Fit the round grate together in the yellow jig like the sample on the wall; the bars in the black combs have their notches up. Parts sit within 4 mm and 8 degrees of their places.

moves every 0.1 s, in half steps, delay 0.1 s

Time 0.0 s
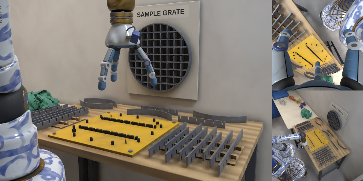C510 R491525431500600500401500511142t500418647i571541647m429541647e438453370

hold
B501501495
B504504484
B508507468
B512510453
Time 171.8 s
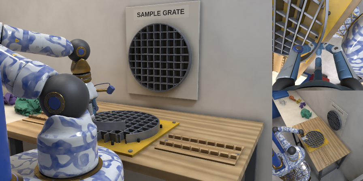C510 R457569473506599511449512415001t500490646i506506644m495506644e386494423

hold
hold
R499510502500504500500
R500522504500508500500
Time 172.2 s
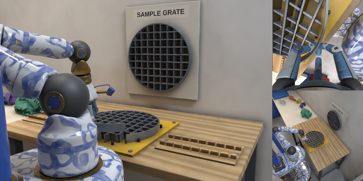C510 R457570473505599510449512415001t500490646i506506644m495506644e386495424

R501526503500508500500
R500526500
R501526498
R500524500
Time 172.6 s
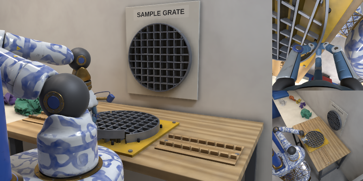C510 R457576473506599510445511417001t500490646i506506644m495506644e385497427

R500514500
hold
hold
Rt500509495i491494494m509493494
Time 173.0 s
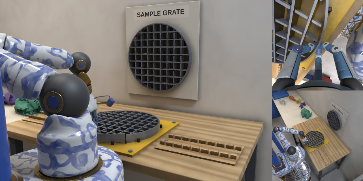C510 R457579473506599510445511417001t500490646i506506644m495506644e385499428

R500494500t500501500i499500500m501500500
R500480500t500499500i501500500m499500500
R500460500t500499500i501501500m499501500
R494432503t500499499i501501499m498501499e496500482
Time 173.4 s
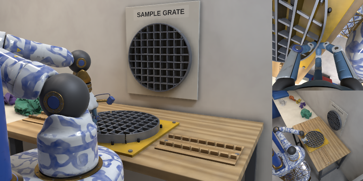C510 R457576474506599510445511417005t500489647i508507645m494507645e385498427

R486408508499500502500t500494500i505503500m495503500e489524494
R473396517494500503500t500489500i511505501m489505501e494514499
R462396523490500506500t500487500i513506502m486506502e507484499
R459402525487500507500
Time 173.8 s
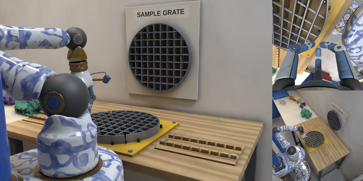C510 R453557476504600508445509417019t500481646i514510645m488510645e384499424

R461412526487500507500m493502501
R468432521
R479456514495500504500i501500500m498500500
R490478506i501500500
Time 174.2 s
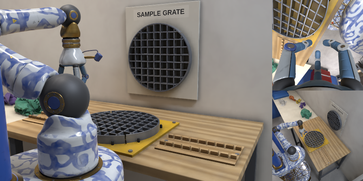C510 R445540480501600501445502417035t500474646i522513647m479513646e387493424

hold
hold
R500500500
hold
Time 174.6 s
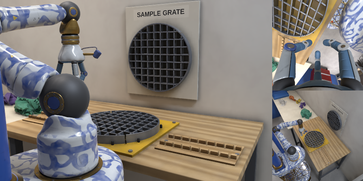C510 R444539481500600501445501417036t500474646i522513647m478513646e388492425

hold
hold
hold
hold
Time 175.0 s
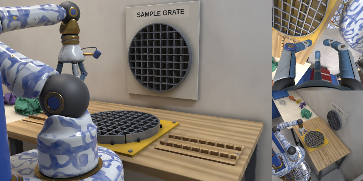C510 R444539481500600501445501417036t500474646i522513647m478513646e388492425

hold
hold
hold
hold
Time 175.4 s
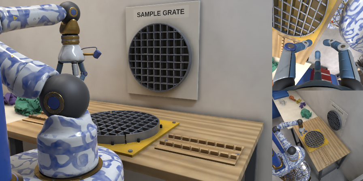C510 R444539481500600501445501417036t500474646i522513647m478513646e388492425

done
